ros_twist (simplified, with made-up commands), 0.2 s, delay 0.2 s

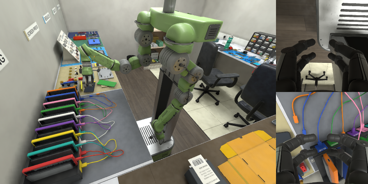R 518 -123 938, 10 36 -93, 17 91 37, 20, tips 19 -18 131, 18 18 130, -18 18 131, -18 -18 130. L 18 197 462, -27 0 -96, 0 -100 0, 30, tips 18 23 147, 18 -23 147, -18 -23 147, -18 23 147. Base. Camera 457 675 1495, -29 -72 -63, -94 35 4

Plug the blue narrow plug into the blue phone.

right_twist: {linear: {x: -0.014, y: -0.033, z: -0.174}, angular: {x: -0.63, y: 0.11, z: -0.11}}
right_gripper: {position: 0.020}
right_thumb: {thumb_x: 0.000, thumb_y: 0.000, thumb_z: 0.000}
right_index: {index_x: 0.000, index_y: 0.000, index_z: 0.000}
right_middle: {middle_x: 0.000, middle_y: 0.000, middle_z: 0.000}
right_ring: {ring_x: 0.000, ring_y: 0.000, ring_z: 0.000}
left_twist: {linear: {x: 0.000, y: 0.000, z: 0.000}, angular: {x: 0.00, y: 0.00, z: 0.00}}
left_gripper: {position: 0.030}
left_thumb: {thumb_x: 0.000, thumb_y: 0.000, thumb_z: 0.000}
left_index: {index_x: 0.000, index_y: 0.000, index_z: 0.000}
left_middle: {middle_x: 0.000, middle_y: 0.000, middle_z: 0.000}
left_ring: {ring_x: 0.000, ring_y: 0.000, ring_z: 0.000}
cmd_vel: {linear: {x: 0.000, y: 0.000}, angular: {z: 0.00}}
